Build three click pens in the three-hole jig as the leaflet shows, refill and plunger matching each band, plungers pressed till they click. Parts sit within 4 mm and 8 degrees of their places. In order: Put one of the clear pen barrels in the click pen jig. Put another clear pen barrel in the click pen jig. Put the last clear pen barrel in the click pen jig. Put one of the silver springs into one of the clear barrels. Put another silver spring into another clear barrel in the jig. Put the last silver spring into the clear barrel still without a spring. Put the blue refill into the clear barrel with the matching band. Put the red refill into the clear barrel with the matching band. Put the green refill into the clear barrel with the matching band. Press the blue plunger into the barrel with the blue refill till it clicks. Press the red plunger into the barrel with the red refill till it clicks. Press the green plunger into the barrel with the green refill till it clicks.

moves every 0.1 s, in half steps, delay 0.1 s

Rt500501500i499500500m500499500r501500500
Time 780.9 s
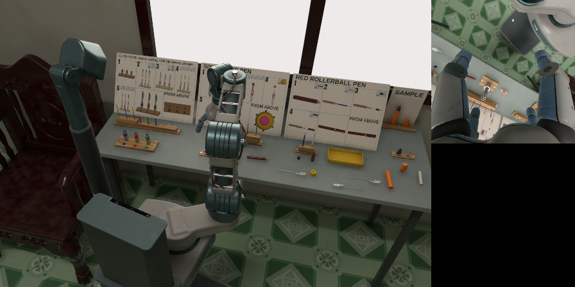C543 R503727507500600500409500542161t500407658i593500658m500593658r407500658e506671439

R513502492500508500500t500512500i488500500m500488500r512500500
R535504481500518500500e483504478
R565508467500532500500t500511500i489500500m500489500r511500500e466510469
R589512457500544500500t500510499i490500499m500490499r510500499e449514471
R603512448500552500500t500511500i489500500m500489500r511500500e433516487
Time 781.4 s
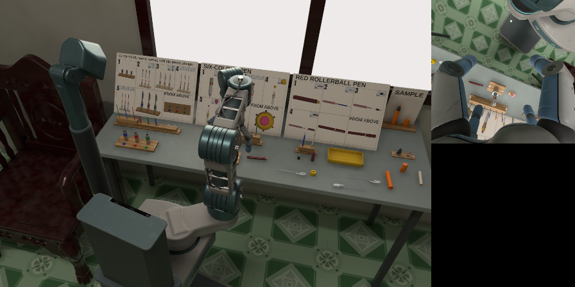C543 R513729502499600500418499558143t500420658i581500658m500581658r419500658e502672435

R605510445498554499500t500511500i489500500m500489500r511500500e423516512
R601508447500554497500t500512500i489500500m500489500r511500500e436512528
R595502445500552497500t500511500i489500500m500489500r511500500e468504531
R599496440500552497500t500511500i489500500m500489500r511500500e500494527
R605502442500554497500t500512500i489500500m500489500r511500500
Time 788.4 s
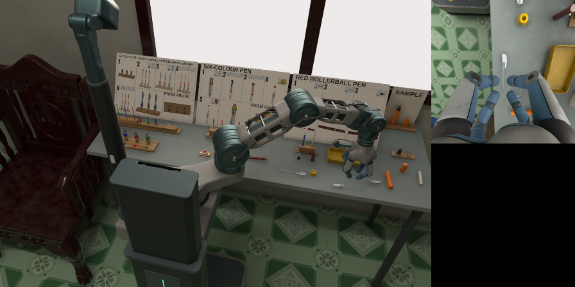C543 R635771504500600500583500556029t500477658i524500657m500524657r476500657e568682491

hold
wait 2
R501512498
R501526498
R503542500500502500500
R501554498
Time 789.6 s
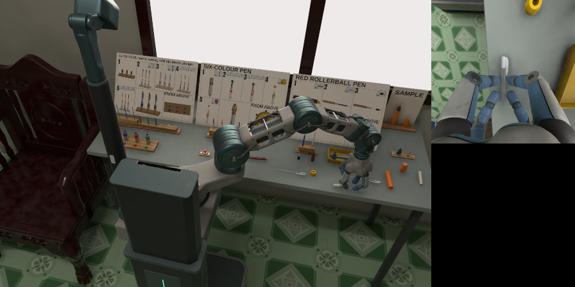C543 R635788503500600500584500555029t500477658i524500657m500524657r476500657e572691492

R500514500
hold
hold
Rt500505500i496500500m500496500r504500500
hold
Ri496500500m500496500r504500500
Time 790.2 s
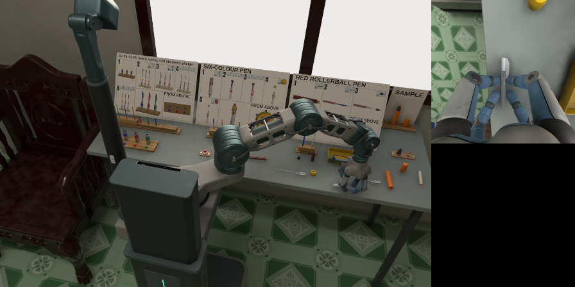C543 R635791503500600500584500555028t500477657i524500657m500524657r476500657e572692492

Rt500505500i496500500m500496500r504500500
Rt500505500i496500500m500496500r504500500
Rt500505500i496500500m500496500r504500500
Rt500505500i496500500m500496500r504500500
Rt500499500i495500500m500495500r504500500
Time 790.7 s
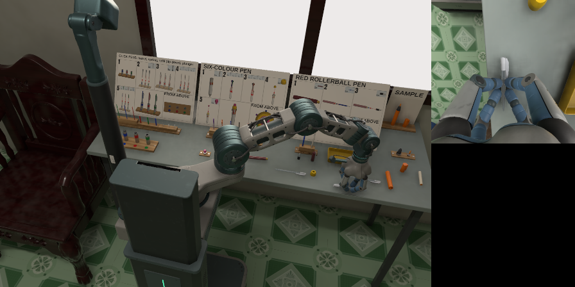C543 R635791503500600500584500555014t500485658i517500657m500518657r483500657e572692492

Rt500499500i501500500m500501500r504500500
Rr505500500
Rt500508497i492500496m500492496r507500496
hold
Rr506500496
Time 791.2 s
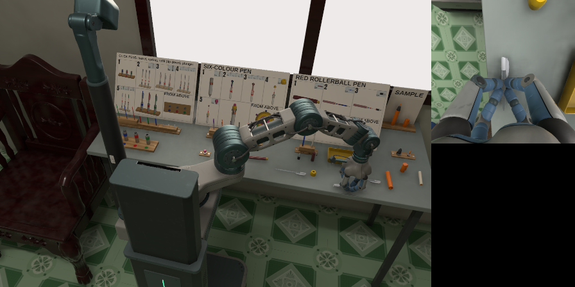C543 R636791503500600500584500555013t500486657i517500657m500517657r487500658e572692492

Rt500504498
R499500502
R499496502
R497488500
R498478499t500504498i494500497m500494497r505500497
R500462500t500505498i493500497m500493497r506500497
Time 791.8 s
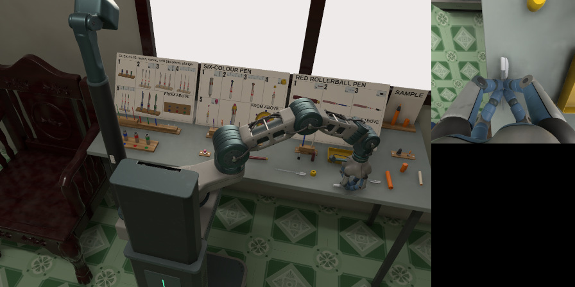C543 R635790503500600500584500555006t500488656i512500656m500513656r488500656e572692492

R500448500t500506497i492500496m500492496r508500496
R500424500i491500495m500490495r509500495
R500402500t500507496i489500494m500489494r510500494
R500392500
R500394500t500509495i487500493m500487493r512500493
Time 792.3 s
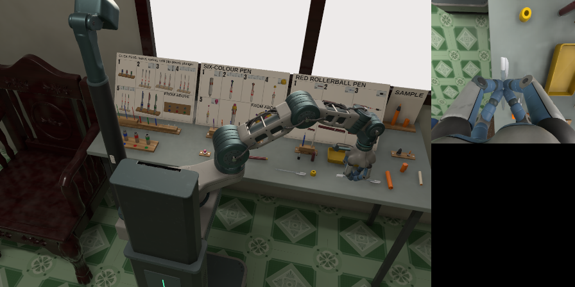C543 R635772503501600500584500555005t500488656i512500656m500512656r488500656e568683491

R500402500i486500492m500486492r513500492
R500412500t500510494i485500491m500485491r515500491
R500436500t500511494i484500490m500484490r516500491
R500460500t500512494i483500490m500482490r517500490
R500482500t500512493i481500489m500481489r518500489
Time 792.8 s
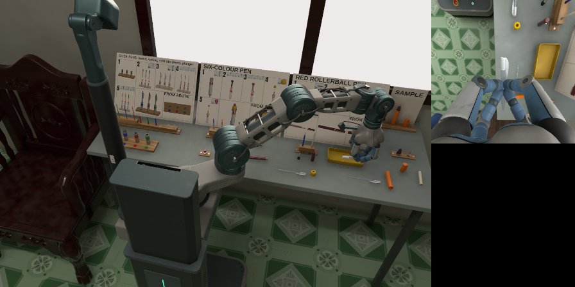C543 R635748503501600500584500555005t500489656i512500656m500512656r488500656e564677490

hold
hold
hold
B497500505
B492500515
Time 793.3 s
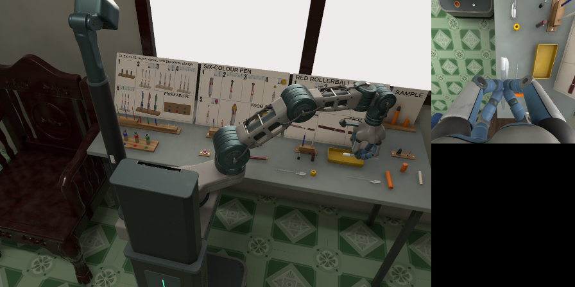C543 R635745503500600500584500555005t500489656i512500656m500512656r488500656e564677490

B487500528
R499500502 B481499541
R498500503 B476499552
B472498562
R499498502 B468497570
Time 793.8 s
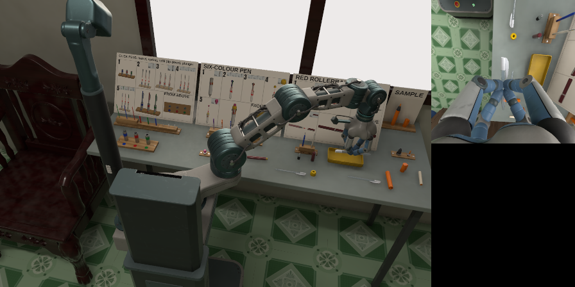C543 R628746511500600500578500563005t500489656i512500656m500512656r488500656e559677490

B464497576
B461496579
B459496583
B458495584
B458495582
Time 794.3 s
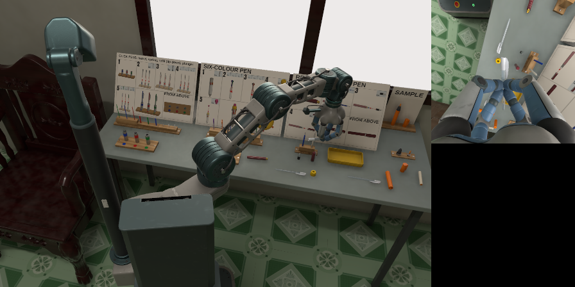C543 R603745531500600500558500581005t500489656i512500656m500512656r488500656e542677493

B459495579
B460495574
B462496570
B465496562
B469496555
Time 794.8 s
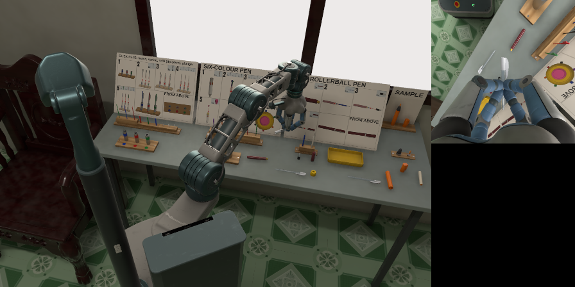C543 R570745544500600500532500595005t500489656i512500656m500512656r488500656e523677490

R500500500 B473497547
B478497537
R504502498 B483498528
B488498519
B494498510
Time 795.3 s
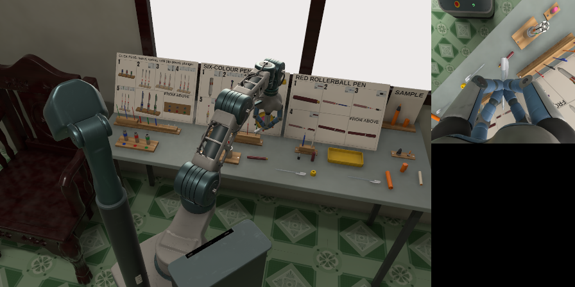C543 R550745546500600500514500599005t500489656i512500656m500512656r488500656e513677484

R502500501
hold
hold
hold
R483498500506488499500 B500500500
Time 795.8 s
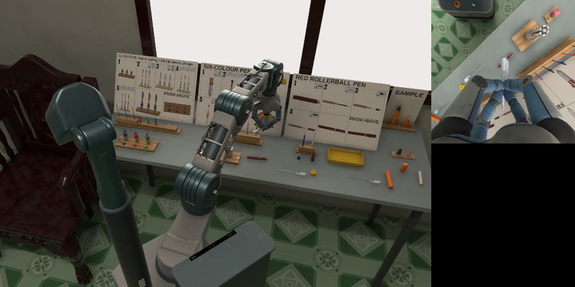C543 R549746546500600500513500599005t500489656i512500656m500512656r488500656e513677484

R461496500510474497500
R433494497515460493500
R417496500519450491500
R408496501521444488500
R410496500522444486500
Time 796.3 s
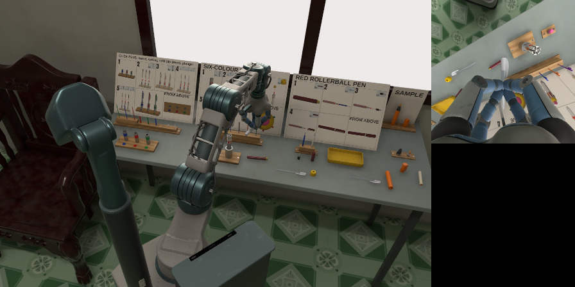C543 R536745546503599511485490598005t500489656i512500656m500512656r488500656e502666476

R408496499519444484500
R408496499518444481500
R408498499518446478500
R410498500517446475500
R410498500516448474500
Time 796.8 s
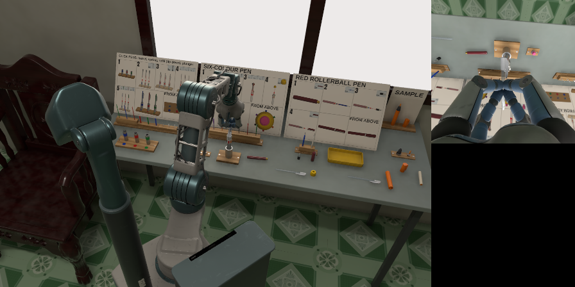C543 R512744547508594533435480573005t500489656i512500656m500512656r488500656e485655463

R410498500517448473500
R410496500516450470500
R410496500516450467500
R410498500515452464500
R410500500515454462500
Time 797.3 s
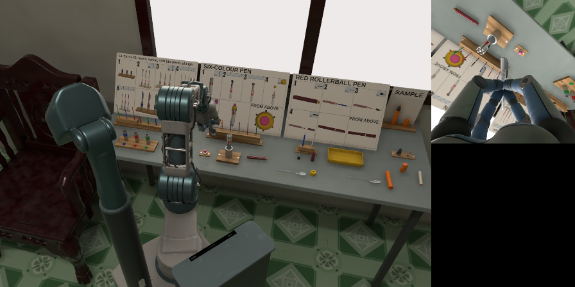C543 R487743548512585552405494531005t500489656i512500656m500512656r488500656e472651452

R410498500514456459500
R410498500514456459500
R408498501514458459500
R410500503514460456500
R408500501513464453500
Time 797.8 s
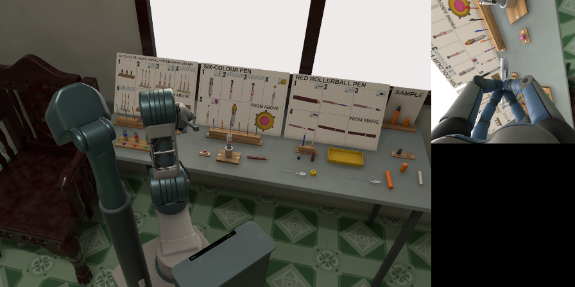C543 R463742548516571569405530491005t500489656i512500656m500512656r488500656e460651448

R410500500513464450500
R410498500513466450500
R410498500514468449500
R408500501512470448500
R410500503512474445500
